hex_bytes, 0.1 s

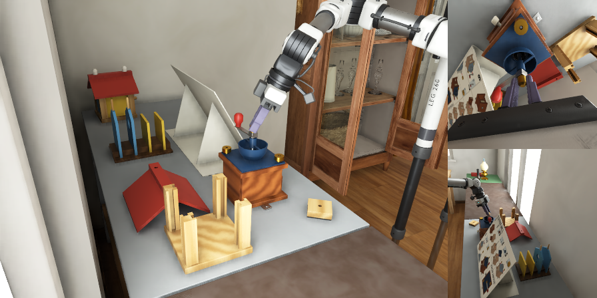R 80 327 846, -44 90 4, -9 0 -100, 17. Base. Camera 1288, 0 42 91, 100 0 0

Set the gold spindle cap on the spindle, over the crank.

7F37FF7DB800800800FF6800800800
